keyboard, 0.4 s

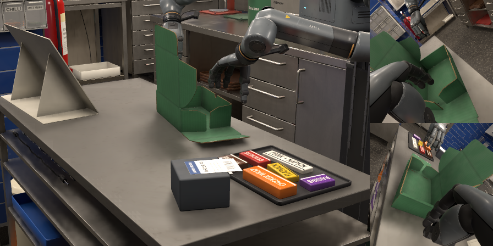R -31 418 2052, -1 100 -8, 2 -8 -100, 0, tips 16 40 123, 24 53 125, 6 53 125, -13 53 121. L 131 422 1638, -10 98 15, 51 18 -84, 92, tips 17 8 124, 28 -98 125, 6 -103 124, -18 -103 121. Base. Camera 1404, 0 30 95, 100 1 0

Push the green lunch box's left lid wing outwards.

R> d35 f8 s93 i3 q7 j3 z49 thumb 1 -23 0 index 2 23 -1 middle 0 22 -1 ring -2 18 -1 L> a14 f6 w18 i4 q9 j5 x37 thumb 0 -15 0 index -2 14 0 middle 0 15 0 ring 1 16 0
